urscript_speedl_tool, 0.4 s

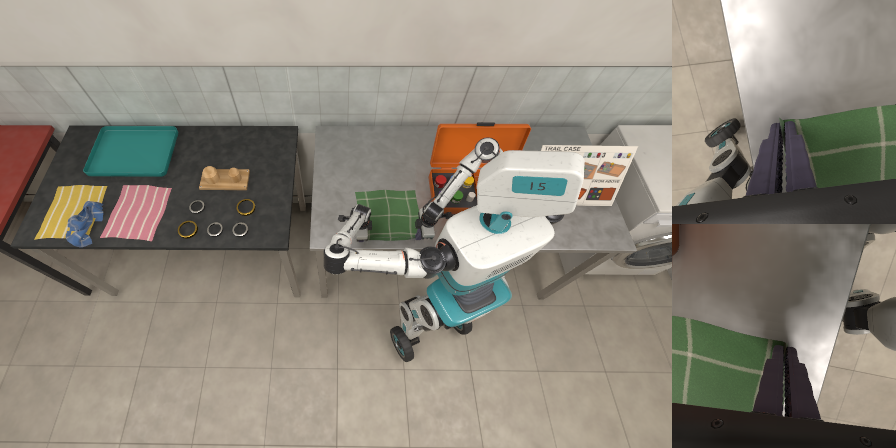R 370 1517 771, -5 100 6, 3 6 -100, 4. L 104 1517 762, 4 100 6, -2 -6 100, 5. Base. Camera 1530, -1 87 48, 100 1 0

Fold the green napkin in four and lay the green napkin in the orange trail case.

speedl(in_tool([0.001, 0.002, -0.006, 0.00, -0.02, 0.00]), a=5) # right
rq_move(243) # right
speedl(in_tool([0.000, 0.000, -0.005, 0.00, -0.01, 0.00]), a=5) # left
rq_move(255) # left
set_base([0.000, 0.000, 0.000])
